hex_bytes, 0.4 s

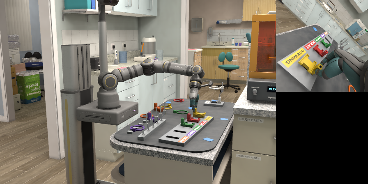R 300 416 1604, 4 100 -1, -49 1 -87, 5, tips 13 27 104, 13 50 105, 6 38 52. Base. Camera 481, 0 19 98, 100 1 0

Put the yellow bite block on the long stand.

7F9804857800800800FFF800800800800800800800800800800800800
